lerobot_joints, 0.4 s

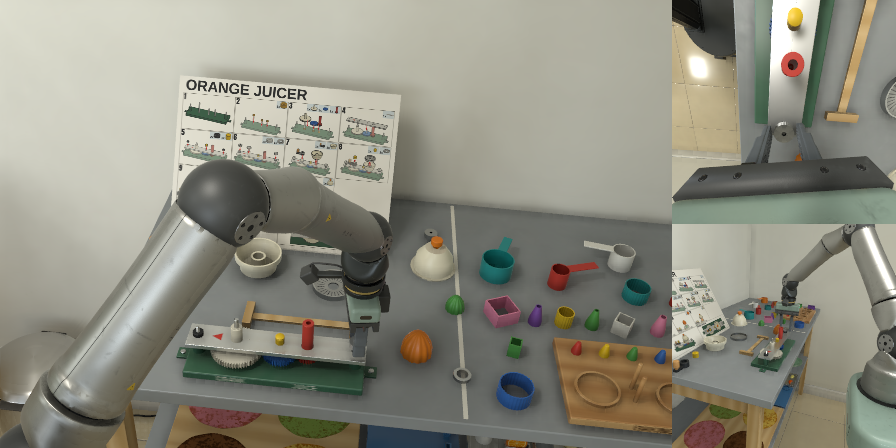R joints 52 36 15 97 -12 49 -132, 450 -356 76, 0 0 -100, 98 17 0, 34. Torso joints 532. Base. Camera -473 -351 990, 81 4 -59, 9 -99 5
{"j1.pos": 51.9, "j2.pos": 35.8, "j3.pos": 15.0, "j4.pos": 96.9, "j5.pos": -11.8, "j6.pos": 48.5, "j7.pos": -131.9, "grip.pos": 31, "t1.pos": 532.0, "forward.pos": 0.0, "left.pos": 0.0, "turn_left.pos": 0.0}

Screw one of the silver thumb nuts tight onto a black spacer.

{"j1.pos": 51.9, "j2.pos": 35.8, "j3.pos": 15.0, "j4.pos": 97.0, "j5.pos": -11.8, "j6.pos": 48.5, "j7.pos": -131.9, "grip.pos": 16, "t1.pos": 532.0, "forward.pos": 0.0, "left.pos": 0.0, "turn_left.pos": 0.0}
